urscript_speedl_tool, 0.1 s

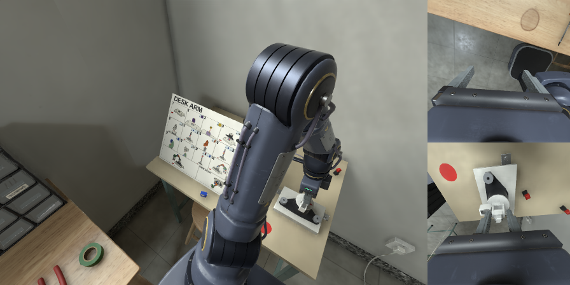R 318 601 310, 18 98 -11, 57 -1 82, 35. L -444 480 -347, 0 100 0, 41 0 91, 110. Base. Camera 715, 0 74 67, 100 0 0

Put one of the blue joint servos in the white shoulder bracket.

speedl(in_tool([0.012, 0.013, -0.088, 0.00, 0.00, 0.00]), a=5) # right
rq_move(174) # right
speedl(in_tool([0.000, 0.000, 0.000, 0.00, 0.00, 0.00]), a=5) # left
rq_move(0) # left
set_base([0.000, 0.000, 0.00])
